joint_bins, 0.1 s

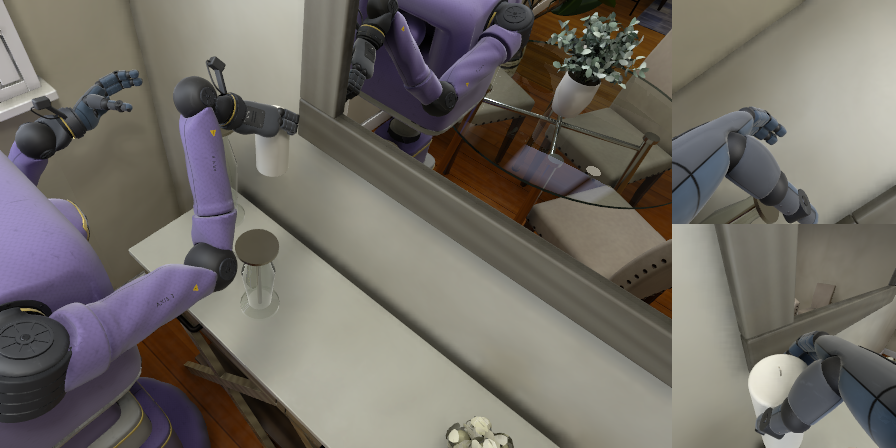R joints 68 -1 -31 92 -5 -112 92, 611 -100 472, 53 34 -78, 55 -84 0, 65, tips 18 2 106, 26 82 106, 7 82 106. L joints 17 17 -21 144 -17 -59 124, 462 166 470, 73 -66 17, -67 -74 0, 83, tips 17 11 104, 26 -92 107, 7 -92 107. Torso joints 449. Camera 89 -651 1077, 53 36 -77, 65 -75 10

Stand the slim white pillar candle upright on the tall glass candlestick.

139 126 116 118 142 131 137 155 128 128 128 128 128 128 128 128 128 128 128 128 128 128 128 128 255 128 128 128 128 128 128 128 128 128 128
